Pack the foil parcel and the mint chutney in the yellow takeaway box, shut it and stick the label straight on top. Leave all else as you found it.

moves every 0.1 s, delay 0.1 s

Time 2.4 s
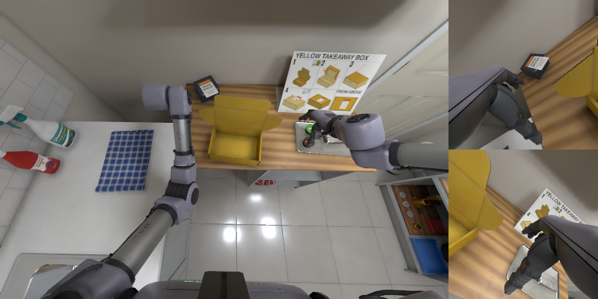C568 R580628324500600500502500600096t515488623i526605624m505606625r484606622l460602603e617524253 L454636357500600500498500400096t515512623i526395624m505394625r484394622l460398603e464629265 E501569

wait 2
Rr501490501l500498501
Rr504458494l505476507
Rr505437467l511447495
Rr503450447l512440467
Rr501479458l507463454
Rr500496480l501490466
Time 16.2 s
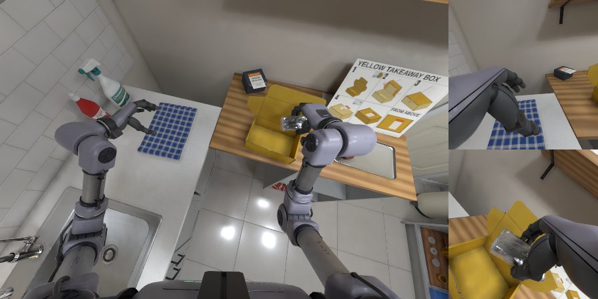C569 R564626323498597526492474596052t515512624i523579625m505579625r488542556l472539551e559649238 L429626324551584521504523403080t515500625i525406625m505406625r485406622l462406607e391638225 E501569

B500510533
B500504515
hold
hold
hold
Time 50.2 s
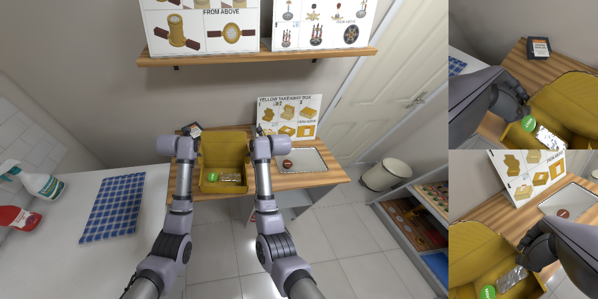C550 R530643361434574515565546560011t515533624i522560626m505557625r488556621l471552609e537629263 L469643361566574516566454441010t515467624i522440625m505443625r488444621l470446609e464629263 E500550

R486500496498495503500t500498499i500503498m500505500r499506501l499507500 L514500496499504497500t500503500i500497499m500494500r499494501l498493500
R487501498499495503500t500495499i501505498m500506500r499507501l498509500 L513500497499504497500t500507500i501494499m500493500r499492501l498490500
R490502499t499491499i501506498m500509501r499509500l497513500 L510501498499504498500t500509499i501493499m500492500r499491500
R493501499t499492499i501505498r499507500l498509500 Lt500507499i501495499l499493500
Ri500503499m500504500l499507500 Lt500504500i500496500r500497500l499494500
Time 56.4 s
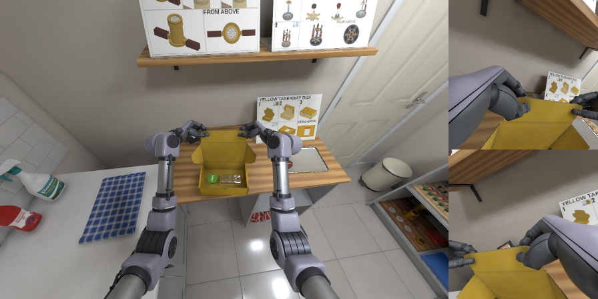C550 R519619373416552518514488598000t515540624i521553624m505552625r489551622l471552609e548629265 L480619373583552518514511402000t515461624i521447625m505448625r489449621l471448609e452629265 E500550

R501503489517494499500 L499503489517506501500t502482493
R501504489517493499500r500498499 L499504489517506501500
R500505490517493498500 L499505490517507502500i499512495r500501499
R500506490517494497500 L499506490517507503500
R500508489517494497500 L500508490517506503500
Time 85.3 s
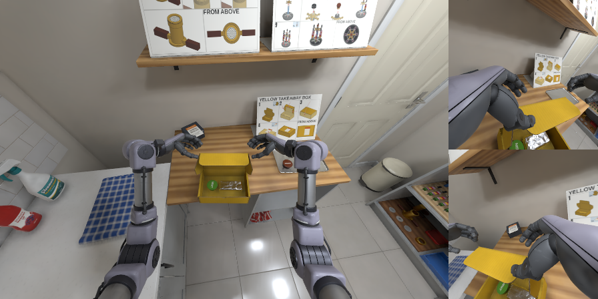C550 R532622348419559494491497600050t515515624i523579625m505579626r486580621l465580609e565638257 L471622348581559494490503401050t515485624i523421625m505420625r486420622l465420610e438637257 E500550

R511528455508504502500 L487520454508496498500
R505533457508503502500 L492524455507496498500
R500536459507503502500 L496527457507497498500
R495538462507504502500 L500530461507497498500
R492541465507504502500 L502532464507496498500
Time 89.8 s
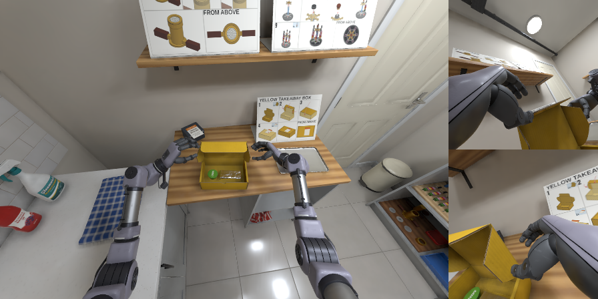C550 R539652373415551515507482598050t515514624i523579625m505579626r486579621l465580609e567634261 L469627354582533547478593472036t515478624i523428625m505427625r487427622l466426610e424642246 E500550

hold
L502501502t500499500i500501500l500501500
L509505505t500497500i500502500m500501500
L517508509t500499500i500501500r500501500
L520508511t500499500i500501500l500501500
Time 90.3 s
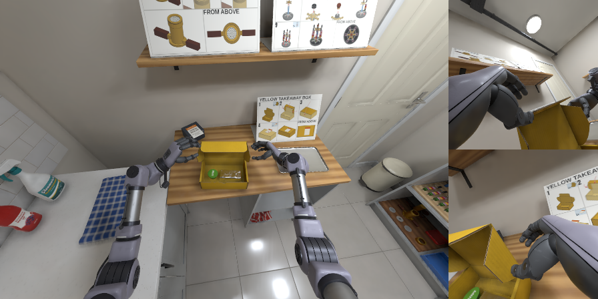C550 R539653373415551515507482598050t515514624i523579625m505579626r486579621l465580609e567634261 L471628355582533547478593472035t515478624i523428625m505428625r487427622l466427610e426642247 E500550

L518508511t500493499i500504499m500502499r501506500l501506500
L515507509t500498500i500503500m500503500r500503500l501502500
L511505506t500497500i500504500m500504500r500504500l501504500
L506502503t500502501i500499501m500499501
Lt501490498i500504499m500501499
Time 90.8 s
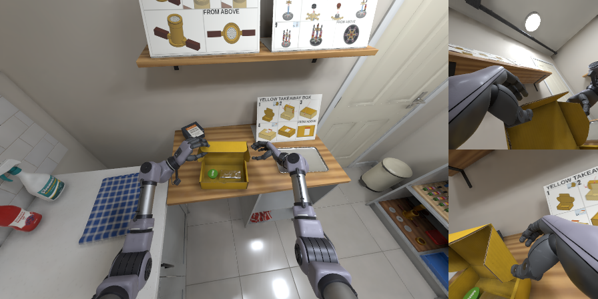C550 R539653373415551515507482598050t515514624i523579625m505579626r486579621l465580609e567634261 L480631360582533547478593471028t515474624i522432625m505431625r487432622l467430610e434641252 E500550

Lt500501500i500501500m500501500
Lt500498500i500503500m500505500r500502500l500502500
Lt499500502i500503501r500505500l501505500
Lt500498501i500504500m500504500r500505500l501506500
Lt500496500i500505500m500505500r500506500l501506500
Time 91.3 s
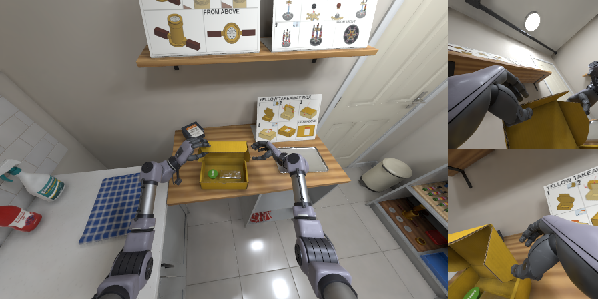C550 R539653373415551515507482598050t515514624i523579625m505579626r486579621l465580609e567634261 L480632360582533547478593471021t515471624i522435625m505435625r488435622l468434610e434641252 E500550

Lt500494500i499505500r500506500l501506500
Li500505500m500505500r501506500l501506500
Lt500495500i499505500m500505500r501506500l501506500
Lt500494500i499506500m500505500r501506500l501506500
Lt500494500i499505500m500505500
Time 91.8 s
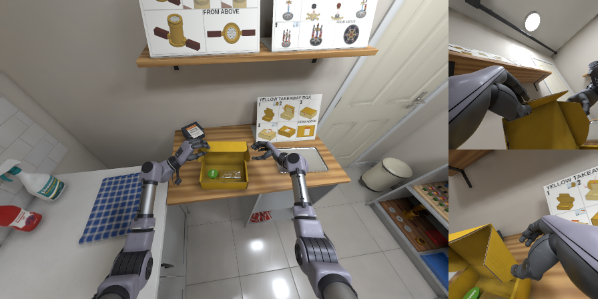C550 R539653373415551515507482598050t515514624i523579625m505579626r486579621l465580609e567634261 L480632360582533547478593471008t515465625i521442625m505442625r488444622l470444610e434641252 E500550

Lt500494500i500505500m500505500r500502499
Lt500500499i500502499m500505500r500501499
Lt502486495i499507497m500502498r500503499l500502499
Lt503475490i499512495m500504497r500503499
Lt504468485i499515493m500505496r500504498
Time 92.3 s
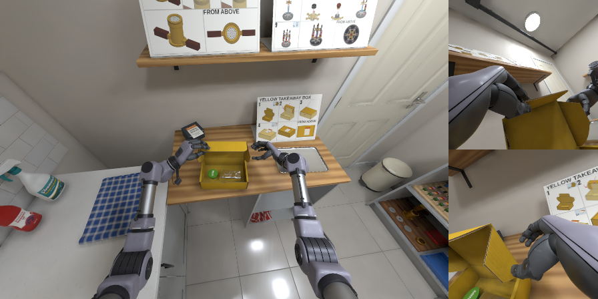C550 R539653373415551515507482598050t515514624i523579625m505579626r486579621l465580609e567634261 L480631360582533547478593472000t515462625i521447625m505447626r489447622l471449609e434641252 E500550

Lt504471486i499516493m500507496r500505498
L500501500500500500500
Lt504472487
L500501500500500500500
hold
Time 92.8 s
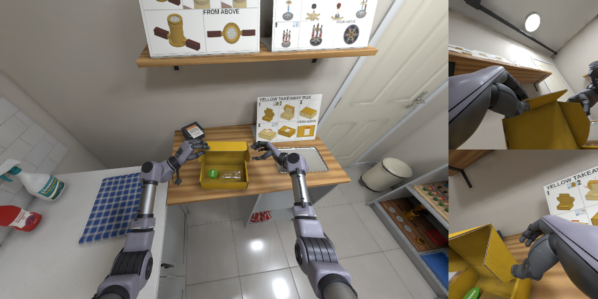C550 R539653373415551515507482598050t515514624i523579625m505579626r486579621l465580609e567634261 L480631360582533547479594472000t515459624i521446626m505446625r489447622l471450609e434641252 E500550

hold
R488500502
R475500503500500499500t500501500i500499500m500499500l500499500
R471500501
R475500499t500502500i500498500m500498500r500499500l500498500
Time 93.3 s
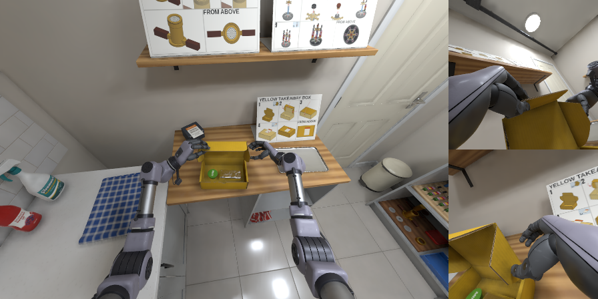C550 R534653373416552515507482598050t515515624i523579625m505579626r486579621l465580609e563634261 L480631360582532547479594472000t515459624i521446626m505446625r489447622l471450609e434641252 E500550

R479501498t500503500r500498500
R480500498t501508499i500496499m500497499r500495500l501496500
R483499498t501516498i499492499m500495499
R487498499t502516497i499491499m500495499r501494500l501495500
R492499501t501506499i500497500m500498500l501496500
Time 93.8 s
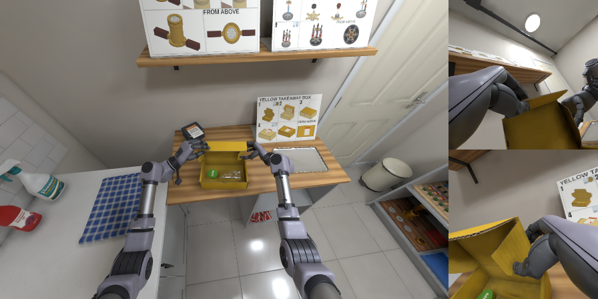C550 R523653373416552515507482598037t514523624i523574625m505575625r487575621l466575609e555635260 L480632360582533547479594472000t515459624i521446626m505446625r489447622l471450609e434641252 E500550

R497499503t501500500i500498500m500497500r501494500l501494500
R499499503t500500501i500497500m500497500r500495500l501495500
R499499503t501500501i500498500l501496500
R500500503t501502500i500498500m500498500r500497500l501497500
R500500503t501503500m500498500r500497500
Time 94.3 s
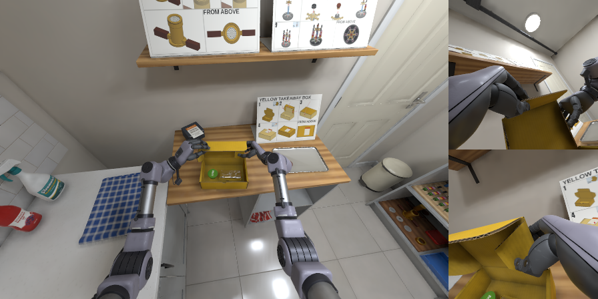C550 R521652374416552515507482598027t515528623i522568625m505570625r487568621l468568609e554634261 L480632360582532548479594472000t515459624i521446626m505446625r489447622l471450609e434641252 E500550

R500500503i500498500m500498500l500498500
R500500503t500504499r500498500l500498500
R500499504i500498500m500498500r500498500 Lt504473487i499518492m500507497
R500499504t500505499r500498500l500498500
R500499503
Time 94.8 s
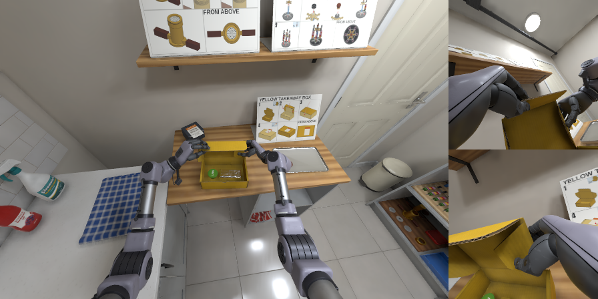C550 R521652375416552515507482598023t515528623i522566625m505568625r488565621l468565609e554633263 L480632360582533548479594472000t515459624i521446626m505446625r489447622l471450609e434641252 E500550

R500500503i500499500m500499500r500499500
R500500502t501506499i500498500m500498500l500499500
Ri500498500r500499500
Rt501507499i500498500m500498500l500499500
Rt501507499i500497500m500498500l500498500
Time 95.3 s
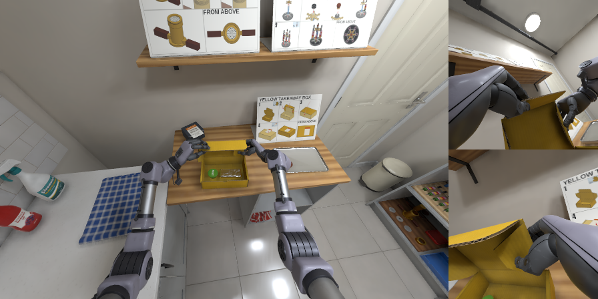C550 R521652376416552515507482598019t515531623i522564625m505565625r488564622l469563609e554631264 L480632360582533548479594472000t515459624i521446626m505446625r489448622l471450609e434641252 E500550

R500500498t501508498i500496499m500498500r500498499
R500500497t501509498i500495499m500497500l500498500
R500501496t501510497i500495498m500496499r500497499l500498500
R500501496t501506498i500496499m500497499r500499500
R500501495t500500499i500499500m500500499l500501500
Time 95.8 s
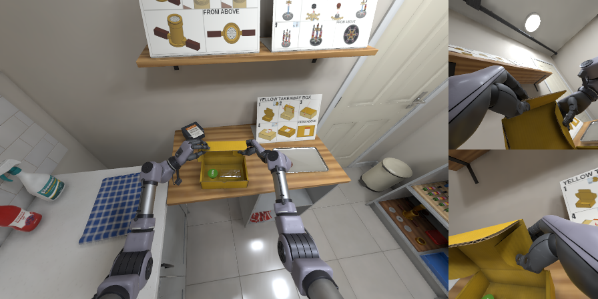C550 R521652375416552516507482598009t515538622i522561624m505562625r488563621l469560609e554633262 L480631360582533548479594472000t515459624i521446626m505446625r489448622l471450609e434641252 E500550

R500501495t500497501i500501500m500501500l500501500
R500502495t500497501m500501500r500501500l500501500
R502502495l500501500
R508502496t500499500i500499500m500501500r500501500l500502500
R515502497t500498500i500499500
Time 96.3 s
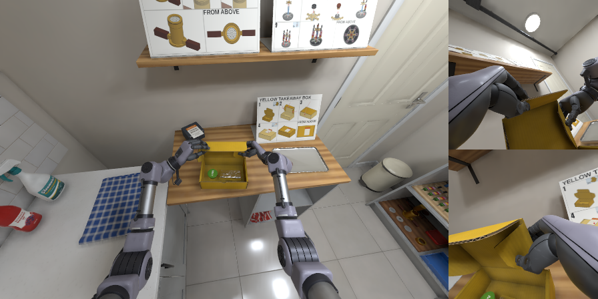C550 R521652373416552516507482598016t515534623i522564625m505565625r488565622l469561609e554635261 L480632360582533547479594472000t515459624i521446626m505446625r489447622l471450609e434641252 E500550

R521499498t500495500i500503500m500504500r500505500l499505500
R523495498t500497500i500501500m500501500r500502499l499503500
R525488498t500494500i500504499m500504499r500505500l499506500
R524484498t500492501i501507500m500506500r499506500l498509500
R516489499t500489501i501510500m500509500r499509500l498511500
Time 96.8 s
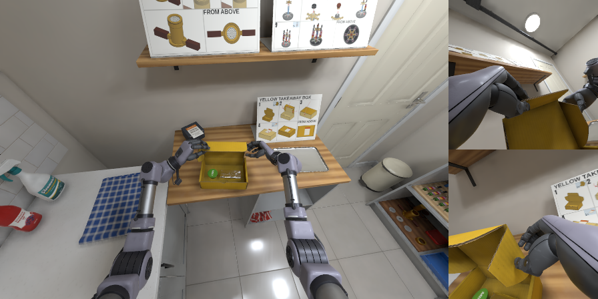C550 R533649372416552516507482598027t515527623i522568625m505569625r487570622l468568609e564635260 L480632360582533547479594472000t515459624i521446626m505446625r489447622l471450609e434640252 E500550

Rt500490501i501509501m500508501r499508500l498510500
R500499500
Rm500503500
hold
hold
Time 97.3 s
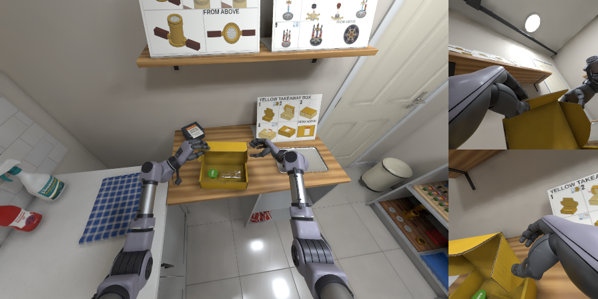C550 R536647372416552515507482598048t515516625i523579626m505579625r486579622l465579609e565635260 L480631360582533547479594472000t515459624i521446626m505446625r489447622l471450609e434640252 E500550

R494512499500501500500t500499500r500501500
R487522499r500500499
R481518500500501500500r500499500
R479506502t500502500i500498500m500499500l500498500
R478501501t501504499r500498501
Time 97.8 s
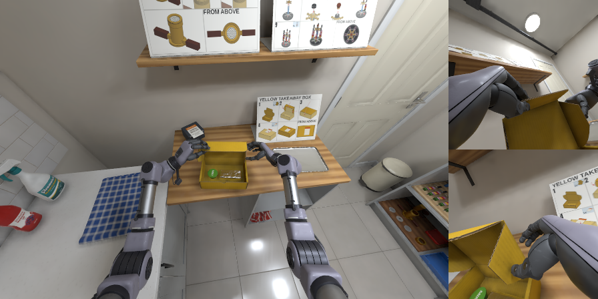C550 R530653372416552517508482598049t515515625i523579626m505579625r486579621l465580609e561636259 L480632360582533547479594472000t515459624i521447626m505446625r489447622l471450609e434640252 E500550

R480500499t501509499i500495499m500498500r500496500l501496500
R484499498t502517497i499491498m500496499
R486498499t501516497i499491498m500495499r500495500l501495500
R492498501t501505499i500497500m500498500
R497499503t500501500i500497500m500497500r501494500l501494500
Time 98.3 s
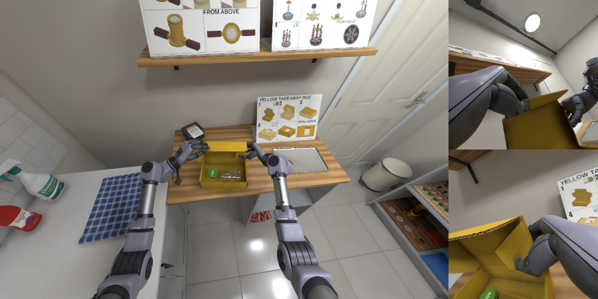C550 R521653372416552517508482598027t515530622i523570624m505574624r487573622l466574609e554636259 L480632360582533547479594472000t515459624i521446626m505446625r489447622l471450609e434640252 E500550

R499499503t501501501i500496500m500497500
R500500503t501500501i500499500m500498500r500496500l501496500
R500500503t501501500i500499500m500498500r500497500l501497500 Lt505473488
R500500503t500502500i500499500m500498500r500497500
R500499503l500498500
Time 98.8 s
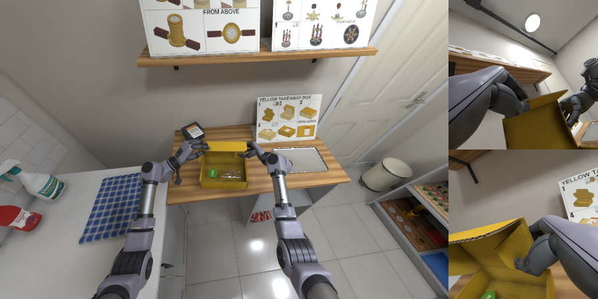C550 R521652373416552517508482598026t515529623i522568624m505571624r487567622l468567609e554635260 L480632360582532547479594472000t515459624i521446626m505446625r489447622l471450609e434640252 E500550

R500499504
R500499504i500499500m500499500r500499500l500498500
R500500503t501504499i500498500m500499500r500498500
R500500503
R500500503m500499500
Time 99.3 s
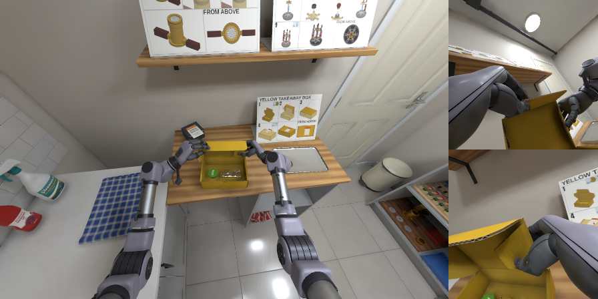C550 R521652375416552517508482598023t515529623i522565624m505569624r488565622l468565609e554633262 L480632360582532548479594472000t515459624i521446626m505446625r489448622l471450609e434641252 E500550

Rt500504499i500499500m500499500l500499500
Rr500499500
Rt500504499m500499500
Rt501506499i500499500m500499500
Rt501507499i500498500m500498500
Rt501508499i500497500r500497499l500499500
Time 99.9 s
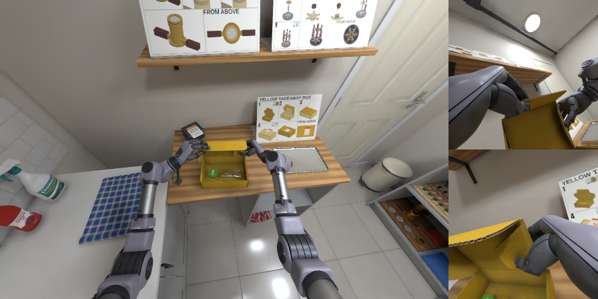C550 R521652376416552517508482598020t515531623i522564624m505567624r488564622l468564609e554633263 L480632360582532548479594472000t515459624i521446626m505446625r489448622l471450609e434641252 E500550

Rt501508498i500496499m500497500
Rt501509498i500495499m500497500l500498500
Rt501509498i500495499m500497500l500498500
Rt501509497i500494498m500497499r500497499l500498500
Rt501509497i499493498m500497499r500497499l501498500
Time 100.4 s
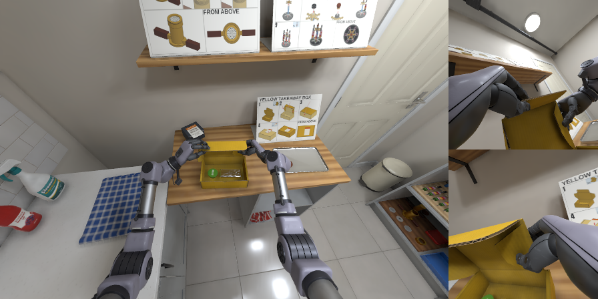C550 R521652376416552517508482598009t516538622i522561624m505563624r488563622l469562609e554633263 L480632360582532548479594472000t515459624i521446626m505446625r489448622l471450609e434641252 E500550

Rt501509497i499492498m500497499r500497499l500498500
R501500498t500507498r500497499
R501500496t500504499i500496499m500499500r500498500
R500501496t500501499i500499499m500501500r500499500
R500501496t500501500m500499500r500500501
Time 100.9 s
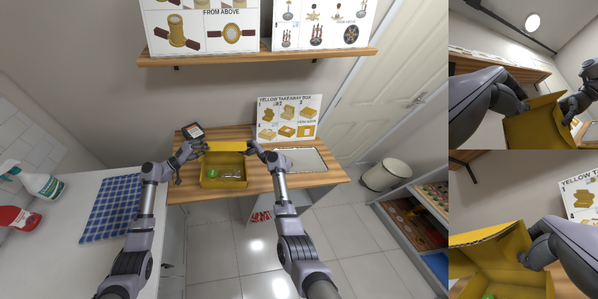C550 R521652375416552517508482598004t515541622i522559624m505561624r488561621l469560609e554633262 L480632360582533547479594472000t515459624i521446626m505446625r489448622l471450609e434641252 E500550

R499501495t501500500i500500499m500501500r500501500l500501500
R500501495i500499500
R500502495t500500499i500499500r500500499l500501500
R502502495t500499499m500500499r500500499l500502500
R508502496t500496499i500501499m500503499r500503499l499505500
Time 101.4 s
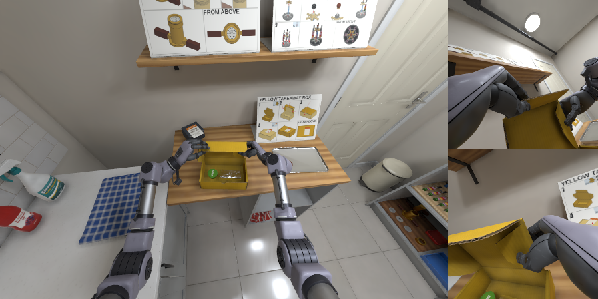C550 R521652373416552517508482598010t515539622i522563625m505564624r488564622l469561609e554635260 L480631360582533547479594472000t515459624i521447626m505446625r489447622l471450609e434641252 E500550

R516503497t500496500i500499499m500501499l499503500
R521500498t500494501i500502499m500504500r499505500l499505500
R523495498t500493502i500502500m500504501l499504500
R524488497t500487502i501508500m500507501r500505501l498508500
R524483497t500487502i501511501m500509502r499507500l498510500
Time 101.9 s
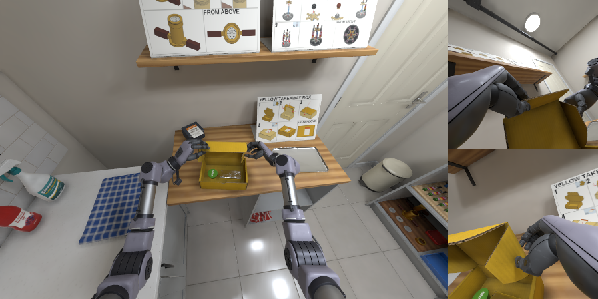C550 R531651372416552517508482598023t515530623i522567624m505569624r487569621l468568609e560636259 L480631360582533547479594472000t515459624i521447626m505446625r489447622l471450609e434640252 E500550

R516488498t500488501i501511501m500510501r499509500l498510500
Rm500506500
Ri500502500m500502500
Rt500498500l500501500
hold
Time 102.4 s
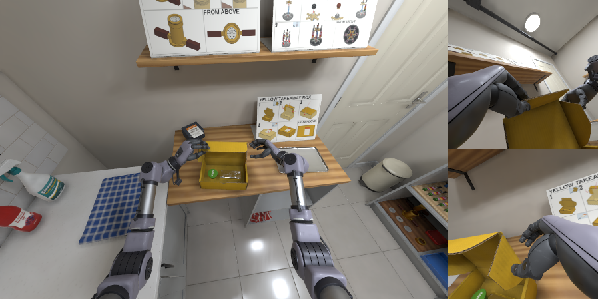C550 R536647371416552517508482598048t515516624i523578625m505579625r486579621l465579609e564636259 L480631360582533547479594472000t515459624i521447626m505446625r489447622l471450609e434640252 E500550

Lt502485495i499510496m500504498r500503499
Lt500499500i500501500m500501500r500501500
Lt500501500i500499500m500499500r500499500l500499500
hold
Lt500500499i500499499m500499499r500499499l500498500
Li500499500m500499500r500499500
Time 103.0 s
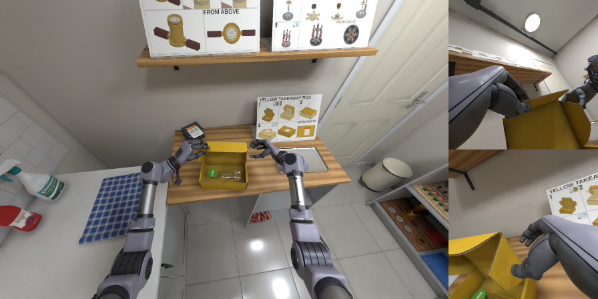C550 R536647371416552517508482598049t515515624i523578625m505579625r486579621l465579609e564636259 L480632360582533547479594472002t515462625i521445626m505445625r489446623l471449609e434641252 E500550

Lt500504499i500495500m500495500r500496500l499495500
Lt501508499i501492500m500492500r499492500l499494500
Lt501511500i501490500m500490500r499490499l498490500
Lt500507500i501493500
Li500497500m500498501l498492501
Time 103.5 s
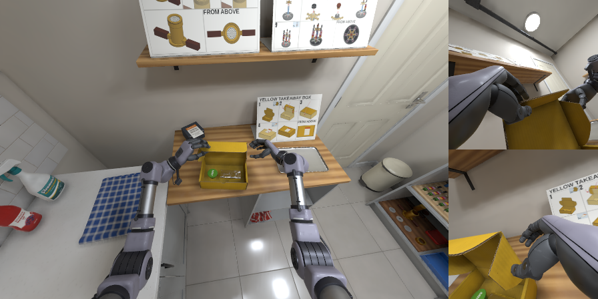C550 R536647371416552517508482598049t515515624i523578625m505579625r486579621l465579609e564636259 L480632360582533547479594472017t515469624i522437625m505437625r488438622l470442609e434641252 E500550

hold
L495497497t500502500i500498500m500498500r500497500l499494500
L484493492499502500500
L475491489497502500500t500502501i500498500r500497500
L472494491494501499500t500503501i500497500m500497500r500497500l499497500
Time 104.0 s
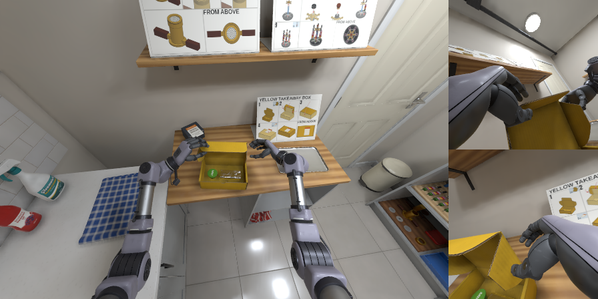C550 R536647371416552517508482598049t515515624i523578625m505579625r486579621l465579609e564636259 L477630358582533546478593472026t515473624i522433625m505433625r487432621l467432609e432641251 E500550

L476500495490500498500t500503500i500497500m500497500r500497500
L479506499485498498500t500503500i500497500m500497500r500497500l499497500
L481510502483497497500t500501500i500499500m500499500r500499500l500499500
L482512503483496497500t500503500i500497500m500498500r500498500l499497500
L482512503482496497500m500498500
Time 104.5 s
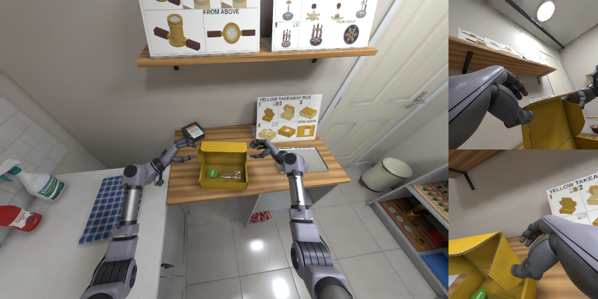C550 R536647371416552517508482598049t515515624i523578625m505579625r486579621l465579609e564636259 L464631356583540539482586451033t515477625i523429626m505429625r487428621l467428609e423642247 E500550

L482512505482496497500t500503500i500497500m500497500r500497500l499497500
R500497498503500500500t500502500i500499500r500499500l500499500 L483512507483496498500i500499500l500499500
R501493493509499498500t500507500i500497500m500498500 L486510509484497498500t500502500i500498500m500498500r500498500l500498500
R501490489514497497500t500503500m500497500r500498500l500498500 L488510511486497498500t500502500m500498500r500498500
R500488488517496496500t500504500m500498500r500497500l501498500 L490510514487497498500t500502500i500498500l500498500
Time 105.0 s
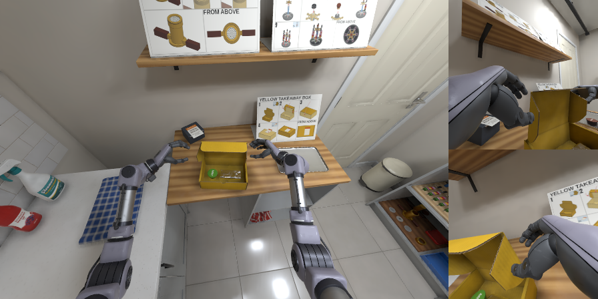C550 R536646370417552519508476597046t515517624i523577625m505578625r486578621l465578609e565638257 L455638359583547531490566426040t515480625i523426626m505426625r487425621l466425609e420641247 E500550

R501487488518497496500t499500500r500499500l500499500 L491510515487497498500t500502500i500498500m500498500r500498500
R501487488518497497500t500501500r500497500l501497500 L491510516486497498500l500499500
R500488487517496497500t500507499i500496500m500498500r500496500l501496500 L493510515487497499500t500502500i500498500m500498500r500498500l500498500
R499487488518496496500t500501500i500499500m500499500r500499500l500499500 L495510514487497499500
R498487488518496496500t500501500i500497500m500496500r500498500l500498500 L498510513488497499500
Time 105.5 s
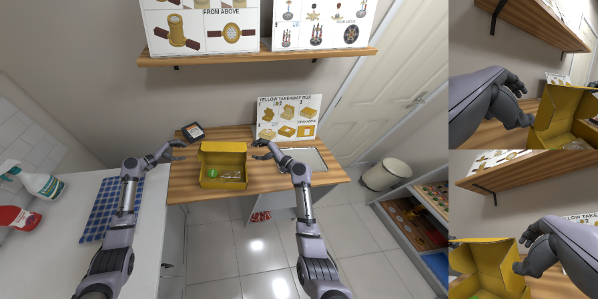C550 R536639364419550531499446584039t515521624i523575625m505576625r487574621l466575609e569643249 L450644366584550523497546411045t515483625i523423626m505423625r487423621l466423609e422636254 E500550

R496489488517496497500t500505499i500497500m500498500 L502509510490498499500
R495490489518496497500t500499500i500499500m500499500r500499500l500499500 L507508508493498499500t500501500i500499500m500499500r500499500l500499500
R494490489518496496500m500499500 L511509507494498499500
R493490489518496496500 L513509506494498500500t500501500
R492490490517496496500 L513508505493499500500
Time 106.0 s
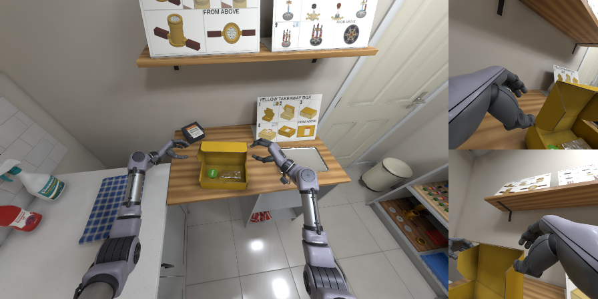C550 R534633358420543542489421561034t515523624i523572625m505573625r487573621l466573609e573645245 L452649371584551517502530404048t515484625i523422626m505421625r486421621l465421609e426632260 E500550

R492490490517496496500t500499500 L513508505493499499500t501501500i500499500m500499500r500499500l500499500
R492490490517496496500 L514508505494498499500
R494492492514496497500m500501500 L511507504495499499500t500501500
R497496496507498499500 L506504502
R498499499502499500500
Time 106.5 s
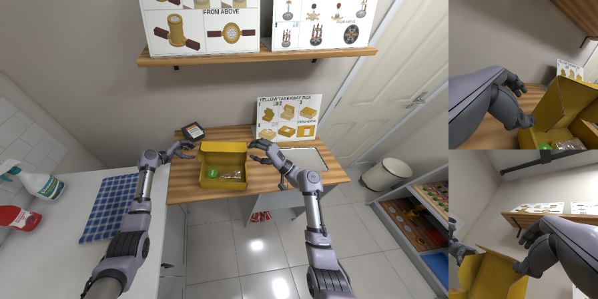C550 R530627353420535549479408533036t515521624i523572625m505572625r487573621l466573609e575645244 L459653374585551513504518402050t515485625i523421626m505420625r486421621l465420609e432630264 E500550

hold
R500500500
R496501503m500499500
R488506507501500500500
R483509511t500501500r500499500l500499500
